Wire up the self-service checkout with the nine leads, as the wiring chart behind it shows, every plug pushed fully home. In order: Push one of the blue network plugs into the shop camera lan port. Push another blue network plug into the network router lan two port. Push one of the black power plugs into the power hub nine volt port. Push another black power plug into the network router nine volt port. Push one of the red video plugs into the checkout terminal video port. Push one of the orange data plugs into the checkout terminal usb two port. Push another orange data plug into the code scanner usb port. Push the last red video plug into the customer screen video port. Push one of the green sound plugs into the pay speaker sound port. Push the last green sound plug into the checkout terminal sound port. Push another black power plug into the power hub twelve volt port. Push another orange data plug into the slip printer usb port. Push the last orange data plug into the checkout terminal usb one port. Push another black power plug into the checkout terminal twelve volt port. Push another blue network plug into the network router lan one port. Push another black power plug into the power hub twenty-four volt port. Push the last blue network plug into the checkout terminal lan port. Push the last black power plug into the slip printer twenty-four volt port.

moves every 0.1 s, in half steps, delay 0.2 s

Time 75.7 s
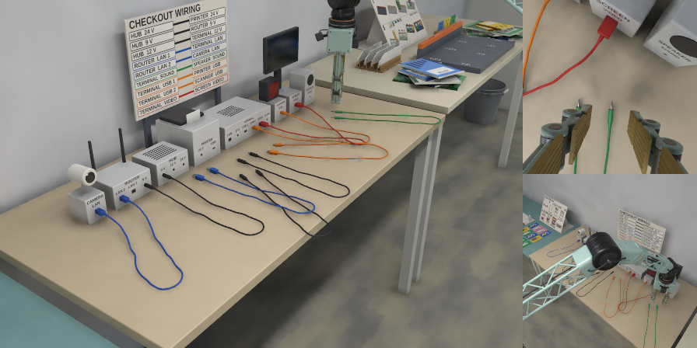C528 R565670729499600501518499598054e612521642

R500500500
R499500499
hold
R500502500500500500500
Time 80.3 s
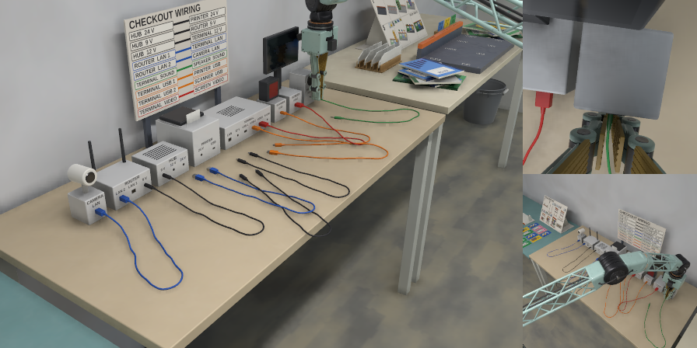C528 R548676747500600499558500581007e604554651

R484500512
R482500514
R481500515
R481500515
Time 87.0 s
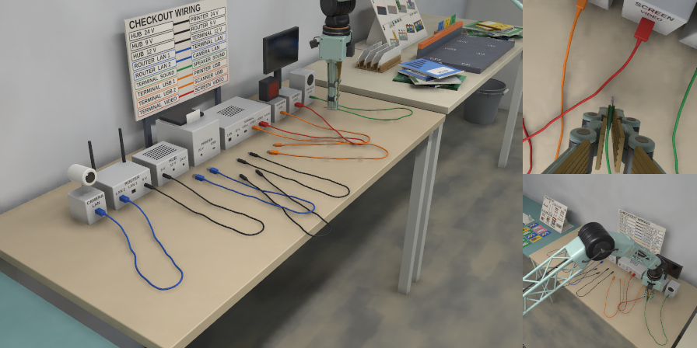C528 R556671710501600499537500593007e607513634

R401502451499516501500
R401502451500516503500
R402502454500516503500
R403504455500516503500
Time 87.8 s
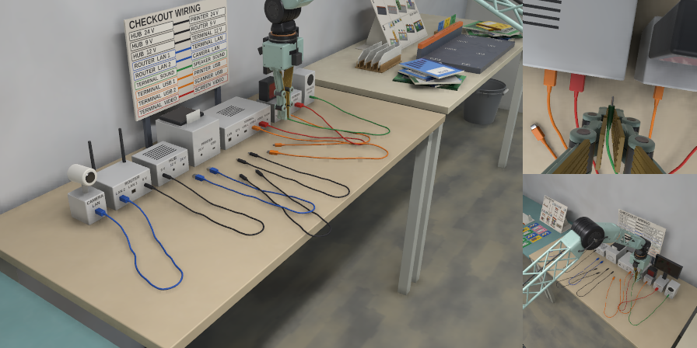C528 R514673691502600500558499581007e582523620

hold
R501498501500502503500
R501500501
hold
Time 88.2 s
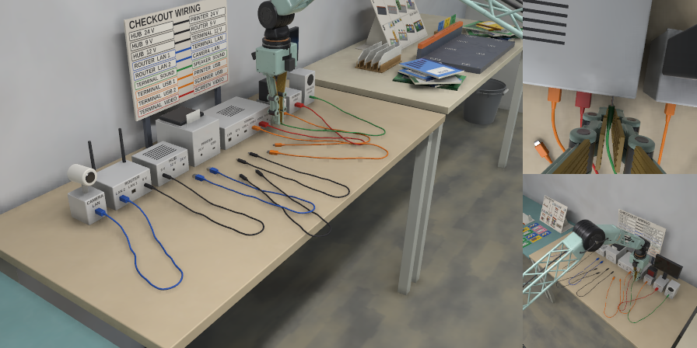C528 R510676691501600499558500581007e579528621

hold
R494498503
R489496506
R489498506500498500500
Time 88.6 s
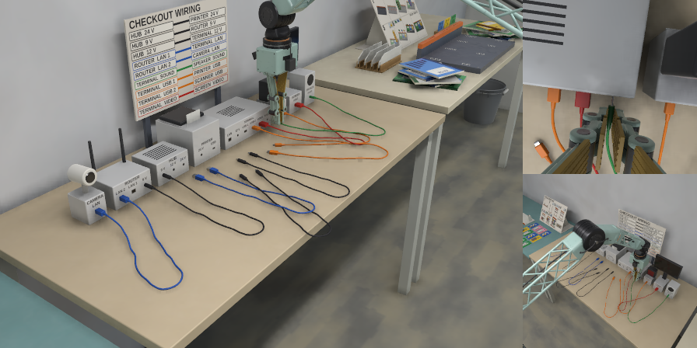C528 R510676691501600499559500581007e579528621

R490500508
R490502508
R485500511
R484500512
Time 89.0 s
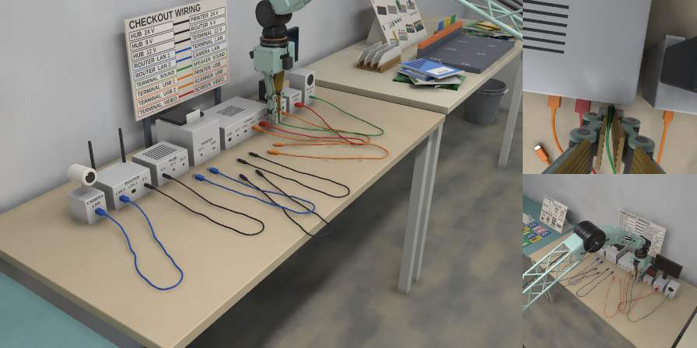C528 R508676692501600499558500581007e578530621

R484500512
R482500514
R482500514
R482500514
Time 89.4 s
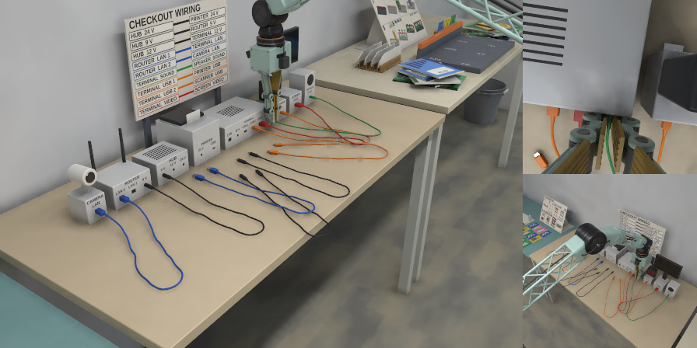C528 R506676694503600498558500581007e577534622

hold
R492500506
R500500500505500507510
R501500499
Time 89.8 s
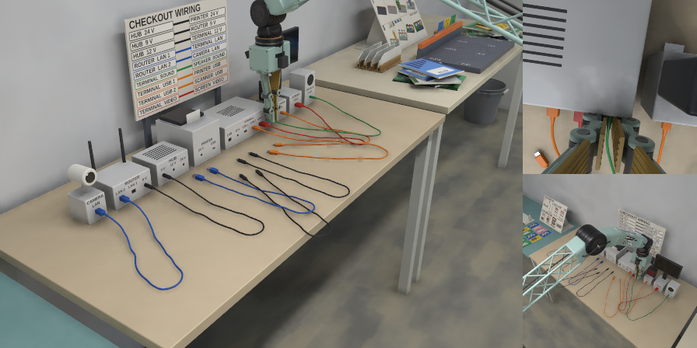C528 R506676694503600497558500581007e576536623

hold
R500498500
hold
hold
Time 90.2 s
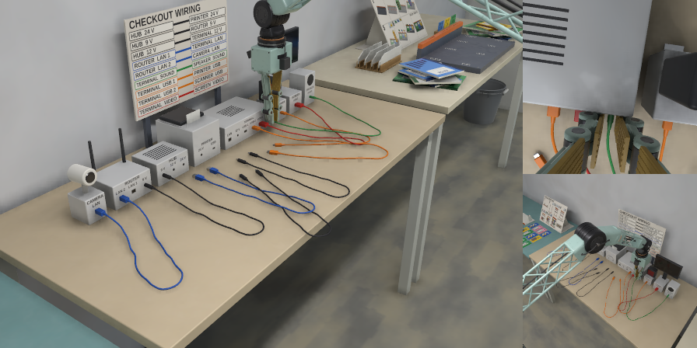C528 R506676694500600499558500581018e577533622

hold
hold
R501476490500500500536
R499454472
R486458441500502500500
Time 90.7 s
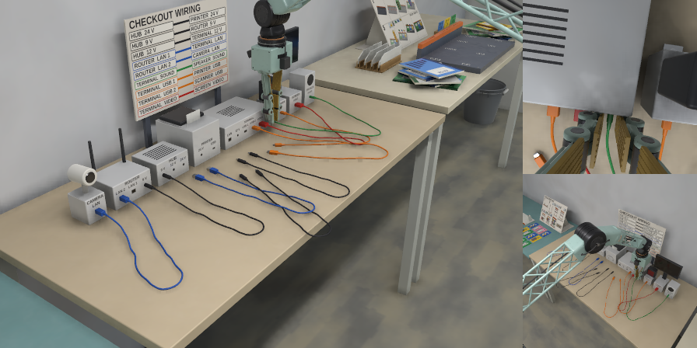C528 R506676694500600499558500581018e577532622

R472486415
R465502398500502497500
R464498397
R463500398499502499500
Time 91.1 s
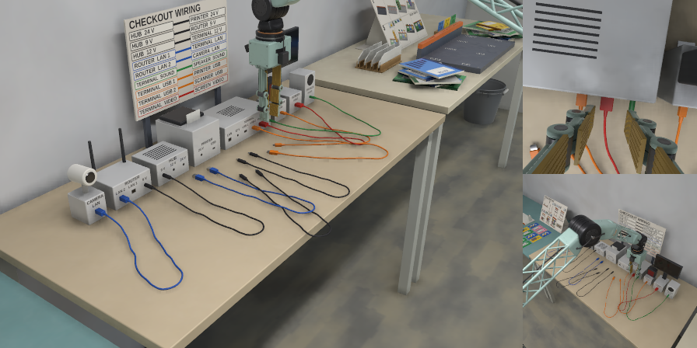C528 R503670682499600499559501581052e576522614

R464502400
R465500398496502499500
R465502398
R464500400497502500500
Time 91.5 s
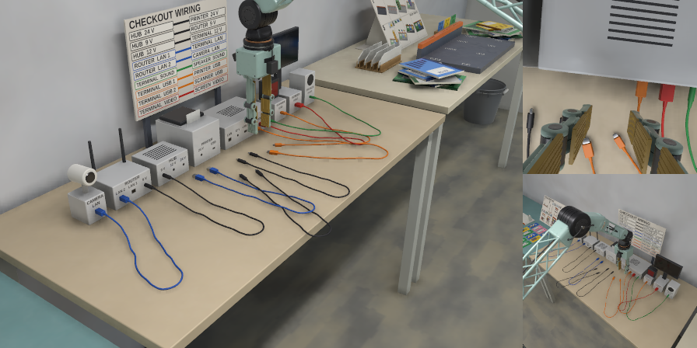C528 R495669660500600501560499580054e570515601

R464498403
R471500419
R479504437
R489500468497502500500
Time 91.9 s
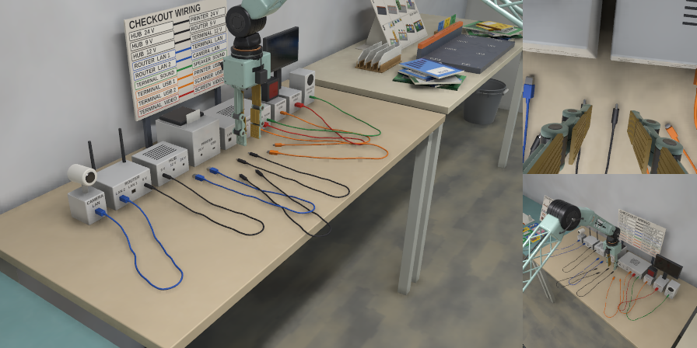C528 R487669638500600500561500579054e564511589

hold
R501500501
hold
R499504499499500501471
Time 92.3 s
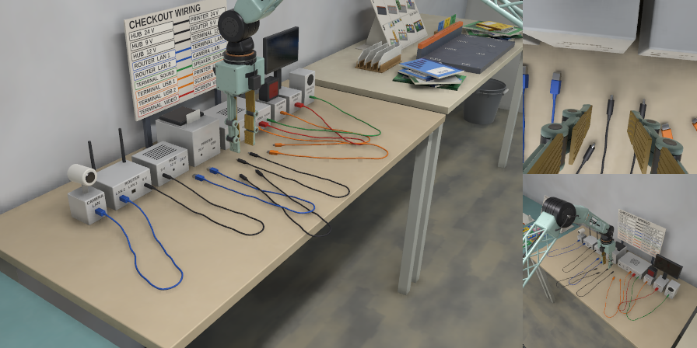C528 R484670630501600500562499578054e562510584

R500518500
R501536499
R501548499
R501548499501498499500
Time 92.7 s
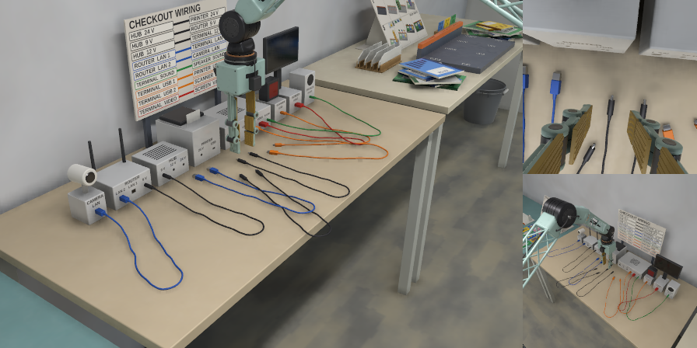C528 R484671630500600499562501578048e562511585

R500536500
R500524500
R501512501
R500504500
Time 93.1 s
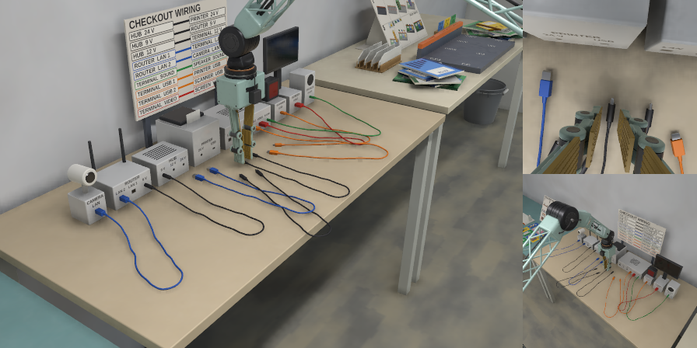C528 R484681629501600499561500579025e559517586

hold
R500500500500500500475
hold
hold
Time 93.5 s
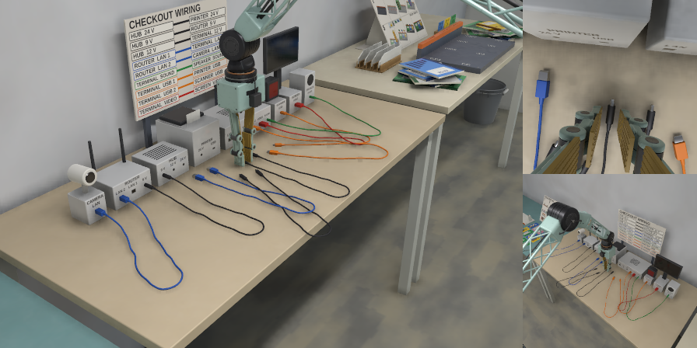C528 R484682630501600500561500579025e558517586

hold
hold
hold
hold
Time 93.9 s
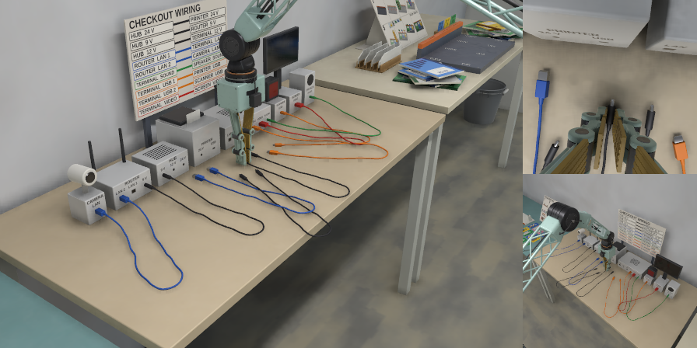C528 R484682630501600500561500579010e558518586

hold
R491474492
R478450483
R457444464
R435462446500498500500
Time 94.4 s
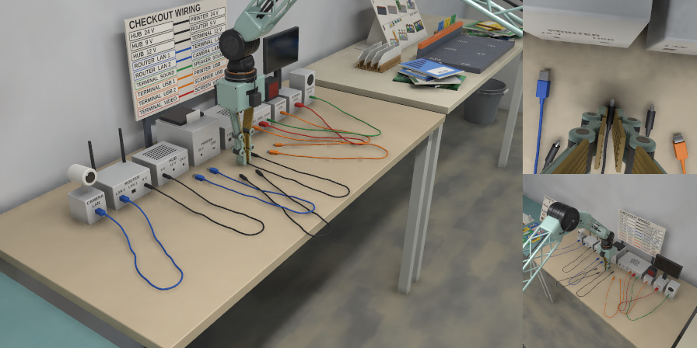C528 R483681629501600499561500579009e559516586

R423480436
R418492433500498500500
R416502432499496501500
R416504432
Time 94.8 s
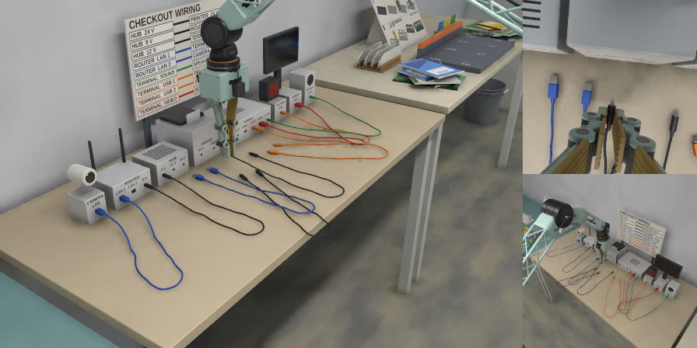C528 R471671619501600500561499579009e555516577

R418504436
R422512443500498503500
R442524466
R461530492
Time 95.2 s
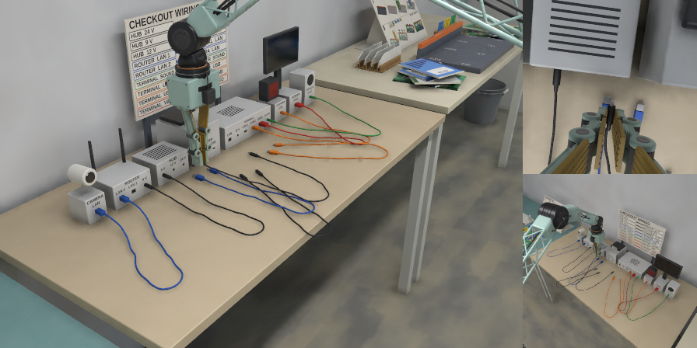C528 R453671604502600500559499580009e545526568

R483522504
R494508503
hold
hold
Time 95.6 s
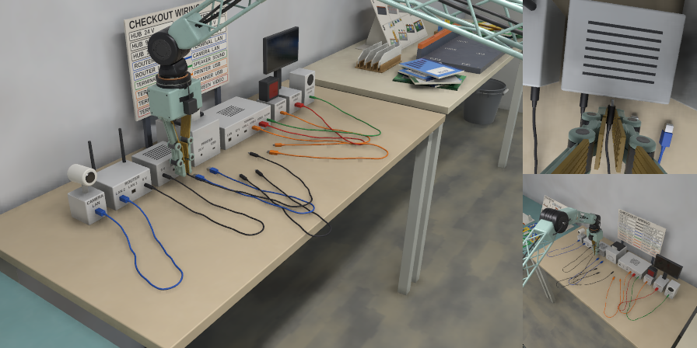C528 R443676600502600500559499581009e540536565

R496502504
R492502509
R492502509
R490500508
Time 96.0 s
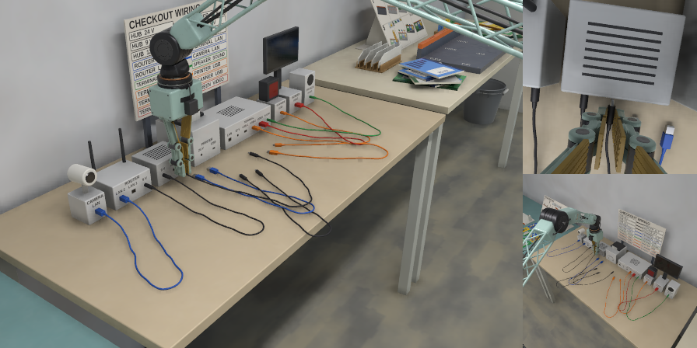C528 R443676600501600500559500581009e540535565

R488498508500500503500
R484502512
R482500514
R479500514
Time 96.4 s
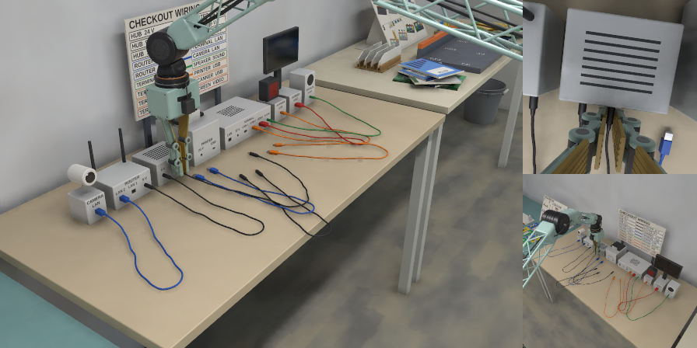C528 R441676602501600499559500581009e539538566

R485500511
hold
R493500505
R500500500503500503510
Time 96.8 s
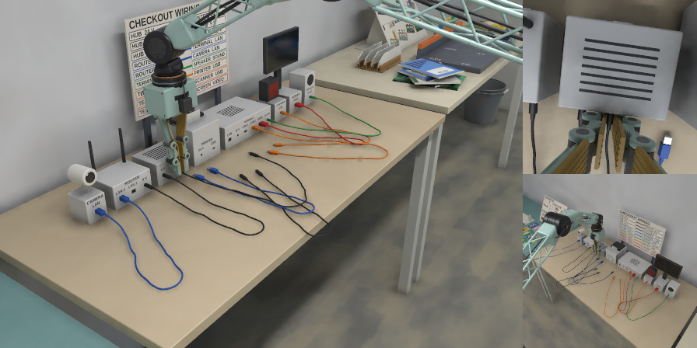C528 R440676603502600498559500581009e538542567

R501500499503500503500
hold
hold
R501502499
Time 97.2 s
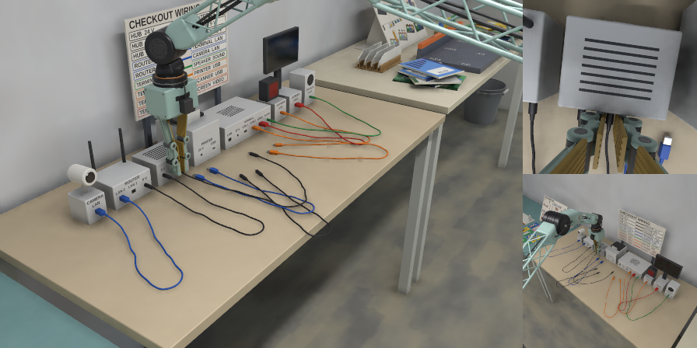C528 R440676603501600500559500581018e539540567

hold
hold
hold
R510476504500498500535
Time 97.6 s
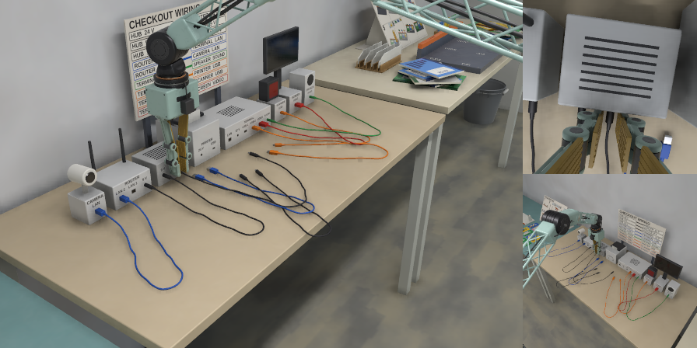C528 R440676603500600500559500581019e539539567

R525454512500494500500
R551456533500486500500
R572484555499480499500
R582500567499478499500
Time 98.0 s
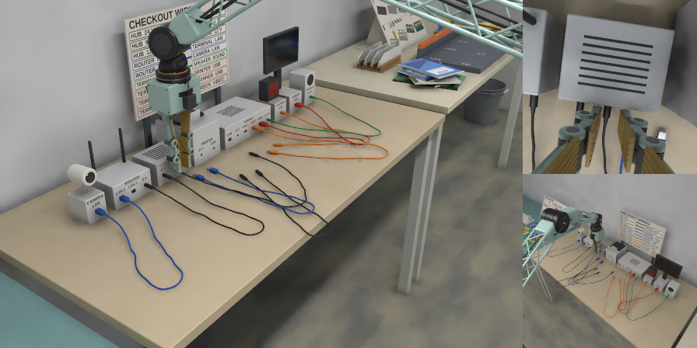C528 R443671604500600500557500582032e541533567

R584498571499476499500
R584500568499476499500
R584502568500476497500
R585500570500478497500
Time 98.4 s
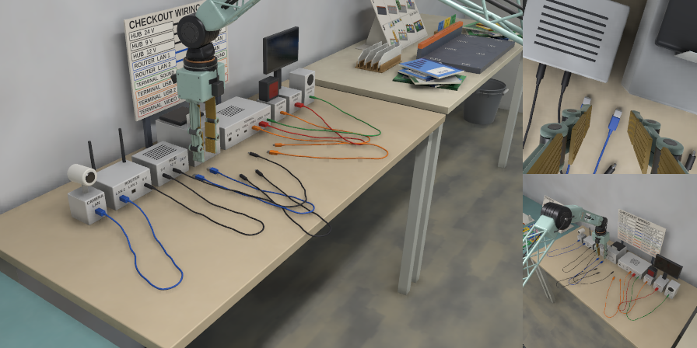C528 R460669617499600500542500591054e551521575

R584500571500478497500
R584502568500476497500
R582500567503476497500
R583498570503476497500
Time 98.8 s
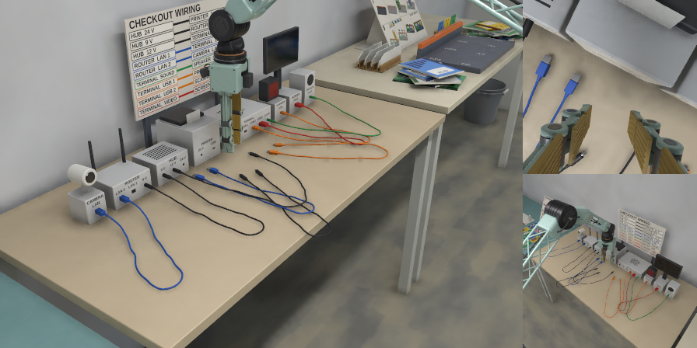C528 R478670632499600499526501597054e560514586

R583500570500476497500
R584502568500478497500
R581500566501478499500
R569500555501482499500
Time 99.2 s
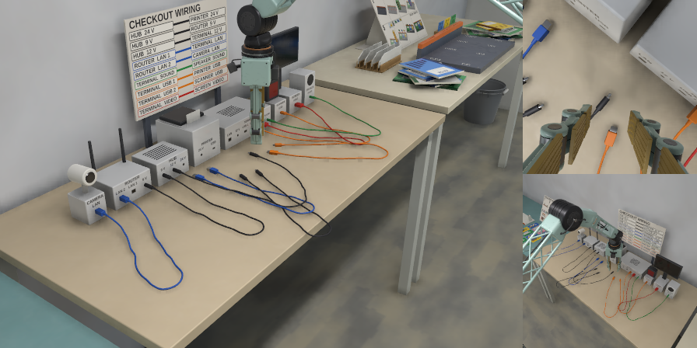C528 R497670647499600499507501600054e570508595

R550500543501486496500
R525500523501492496500
R507500507
hold
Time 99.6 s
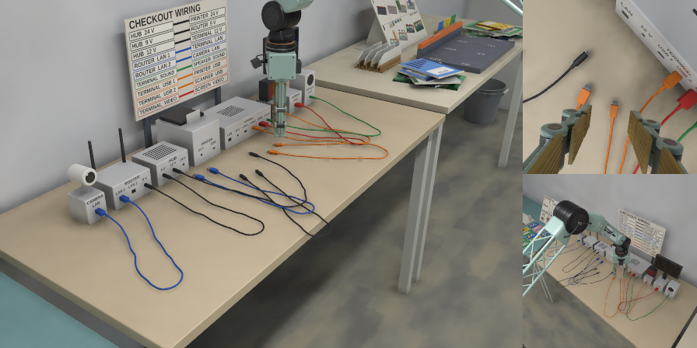C528 R512670659499600499493501600054e579506603

hold
hold
hold
R500518500500502500472
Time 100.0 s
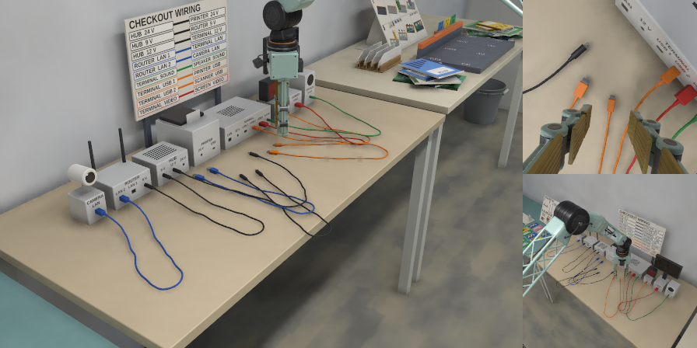C528 R513670660500600499492501600054e579506604

R500538500500504500500
R497550500
R499546499500502500500
R499534499501502501500
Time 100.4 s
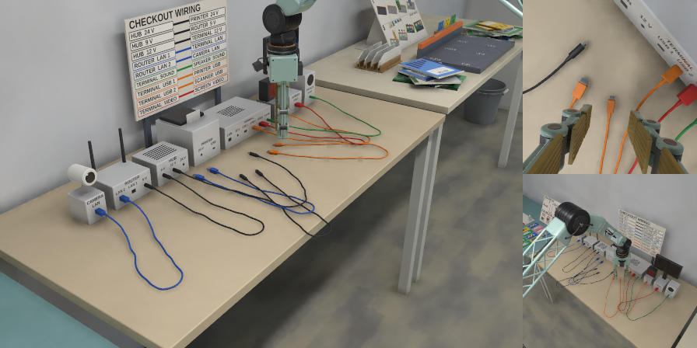C528 R513674660501600499493501600054e578508605

R500524500
R500512500
hold
hold
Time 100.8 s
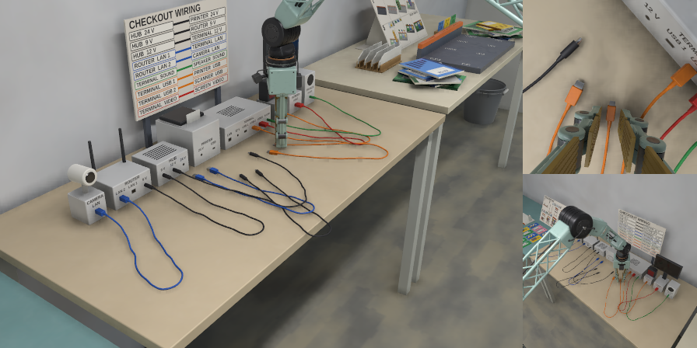C528 R512682660501600500495500600026e575513606

R500498500500500500474
R500500500
hold
hold
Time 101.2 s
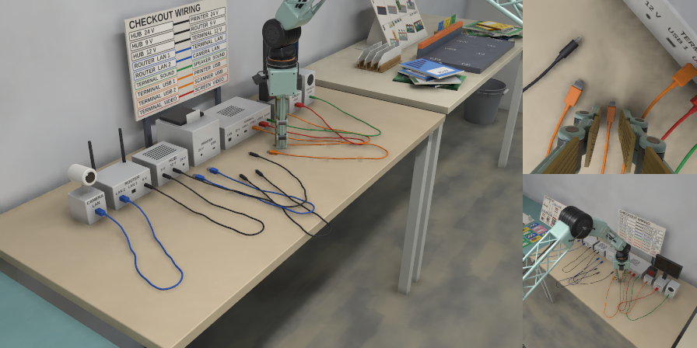C528 R513682660500600500495500600026e575513606

hold
hold
hold
hold
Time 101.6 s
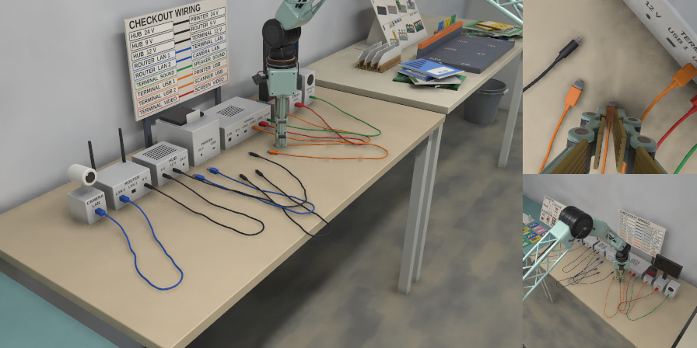C528 R513682660500600500494500600010e575514606

R500472500
R494446497500502500500
R474440484500514500500
R449462470499524499500
R433482458500532497500
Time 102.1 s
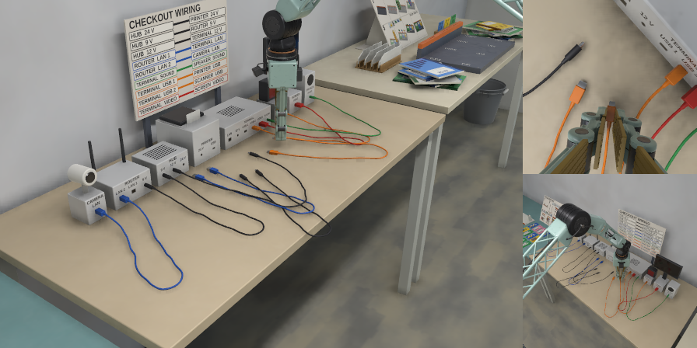C528 R512675659499600500497500600010e577510605

R424494453500534500500
R420502451501534501500
R421502450500536503500
R421502450500536503500
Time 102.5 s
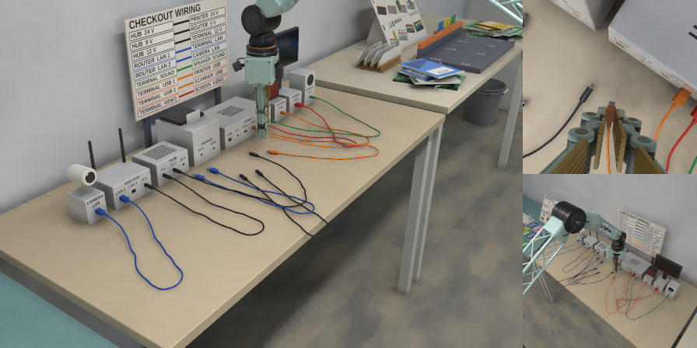C528 R497671650501600500521500598010e570510598

R421502453500534503500
R420504454500534503500
R426512460499534501500
R442520477500522503500
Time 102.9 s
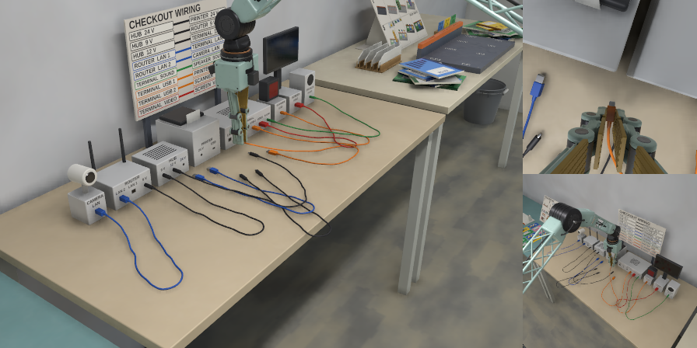C528 R479671640501600500546499589010e561517590

R463528496499510504500
R483520504499502504500
hold
hold
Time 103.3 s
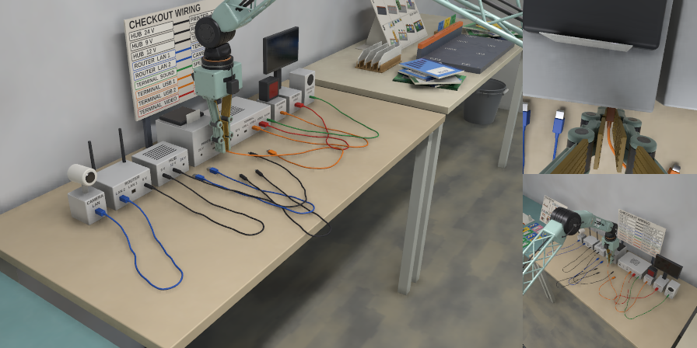C528 R468676635502600500559499581010e554527587

R500498500
hold
R499500501
R494500503
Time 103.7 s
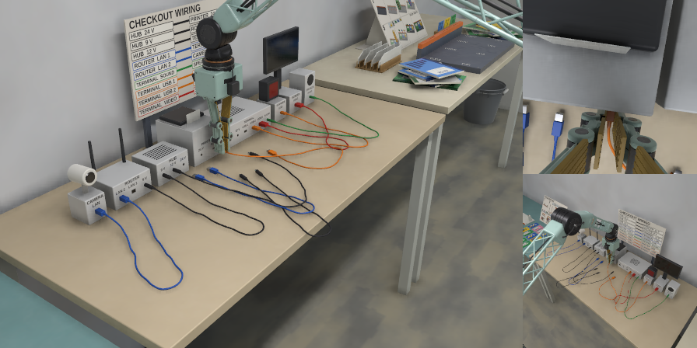C528 R468676636500600500558500581010e554527587

R490500508
R490500508
R490500508
R488500508
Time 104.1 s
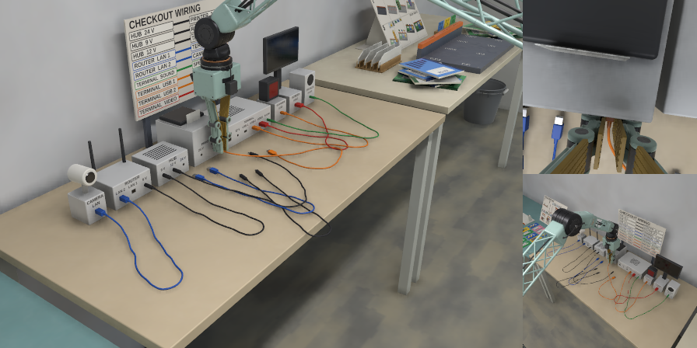C528 R467676637501600499558500581010e553528588

R485502511
R478502515
R477502517
R478502515
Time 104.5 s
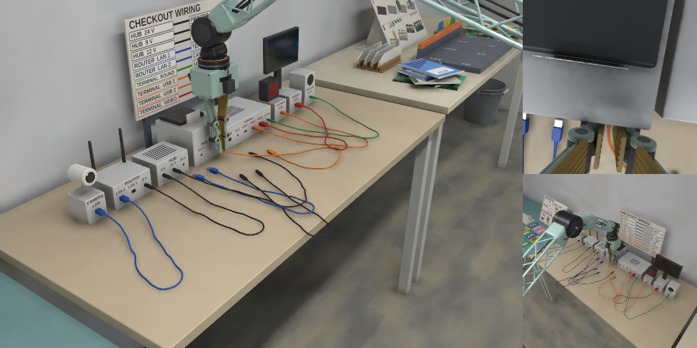C528 R466676637502600498558500581010e552531588

R485502511505500507500
R493500505
R500500500503500506510
R501500499503500503509
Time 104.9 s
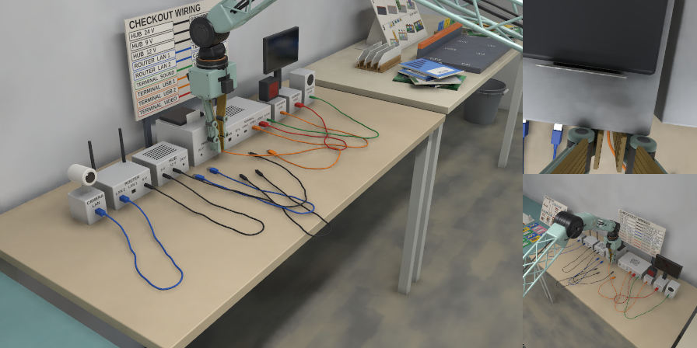C528 R465676638502600498559500581010e552533589

R501500499501500501500
hold
hold
hold
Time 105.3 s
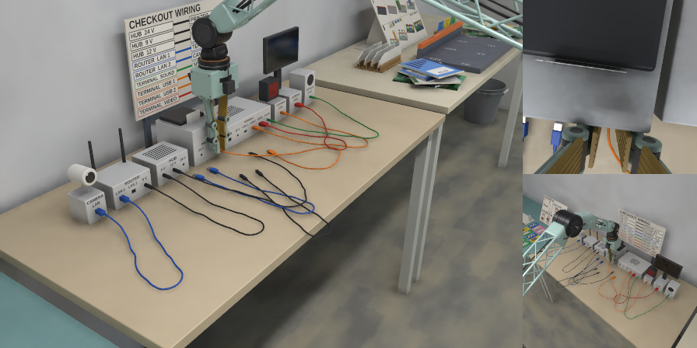C528 R465676638500600500559500581020e553530588

hold
R503496500500500500534
R511476499500502500500
R527458500500504500500
R557464506500512500500
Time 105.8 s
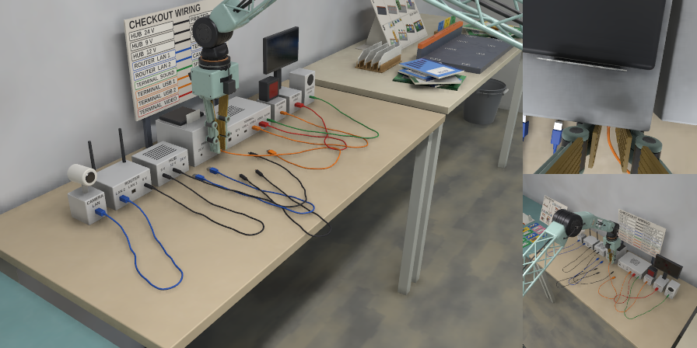C528 R466675638500600500559500581020e553530588

R586484513499518499500
R600498518499520499500
R603500521499522499500
R601502519499522499500
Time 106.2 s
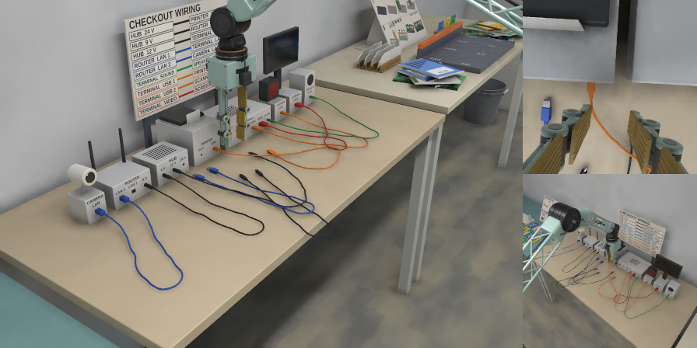C528 R480670640499600500566500575054e560517589

R599502519498520496500
R583500516498518496500
R561500513498514496500
R534500507
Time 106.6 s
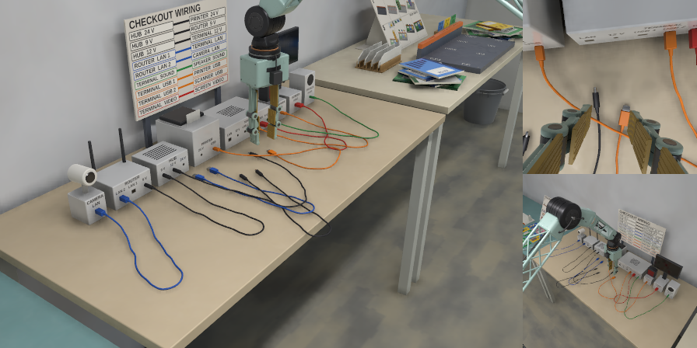C528 R501670643499600500578501563054e571505593

R511502502
hold
hold
R494516500501498499476
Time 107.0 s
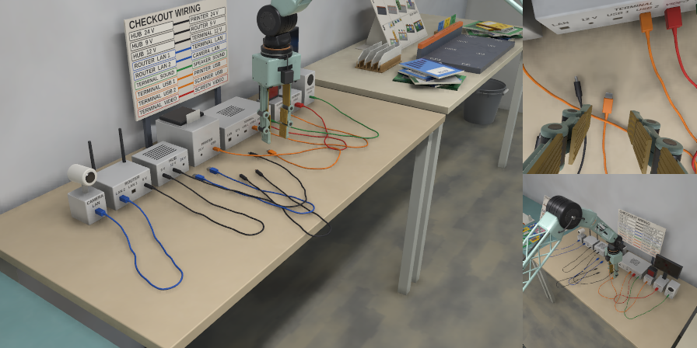C528 R508670645499600500580501560054e575502595

R490532499
R491546498
R497544500500498500500
R500534500
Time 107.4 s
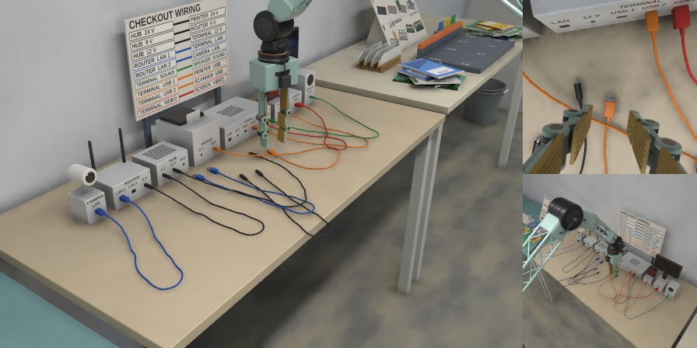C528 R506675644500600500580500560046e573505595

R500524500
R500510500
hold
hold
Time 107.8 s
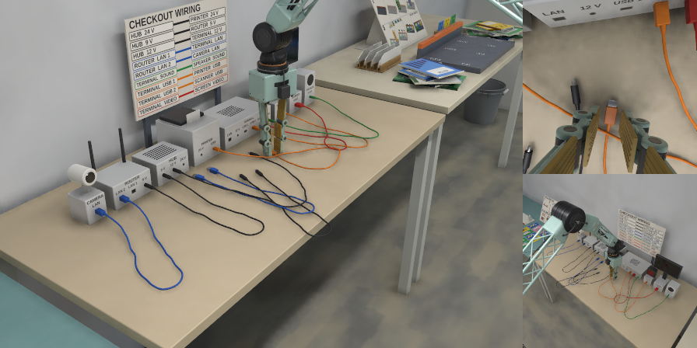C528 R506681644500600500579500561030e570510597

R501500499500500500470
hold
hold
hold
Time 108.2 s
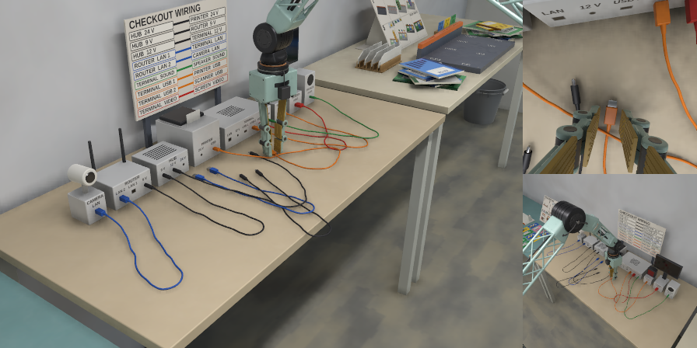C528 R506682644500600500579500561030e570510597

hold
hold
hold
hold
